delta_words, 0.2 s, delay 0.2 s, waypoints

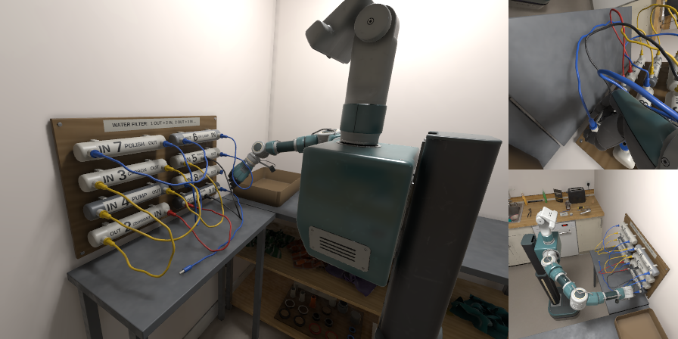R -80 384 1082, -44 74 51, -45 32 -84, 13, tips 15 27 124, 15 67 125, 7 44 74, -10 41 63, -22 40 58. Base. Camera 505, 1 27 96, 100 -5 0

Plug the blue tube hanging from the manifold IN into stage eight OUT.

R right 89 up 21 near 10 tipnear 3 cw 7 tipright 1 close 1t500501500i500499500m500500500r500499502l500500500
